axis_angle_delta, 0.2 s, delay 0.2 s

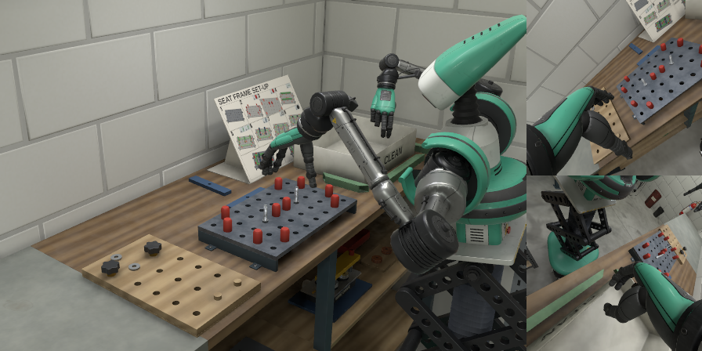R 368 -331 164, 5 -15 -99, -27 95 -16, 34, tips 15 22 124, 23 72 125, 7 72 125, -10 41 66, -22 39 60. L 360 382 270, 0 0 -100, -97 24 0, 96, tips 15 12 123, 21 -106 124, 4 -106 125, -13 -107 122, -28 -104 102. Base. Camera -186 1499 804, 45 -80 -40, -87 -49 1

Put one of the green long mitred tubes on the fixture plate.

right position: -4.1 -0.5 -1.3; rotation: -0.12 -0.06 0.99 17.4; gripper: 3.5; thumb: 0.0 0.0 0.0; index: 0.0 0.0 0.0; middle: 0.0 0.0 0.0; little: 0.0 0.0 0.0
left position: 0.0 0.0 0.0
base: 0.0 0.0 0.0
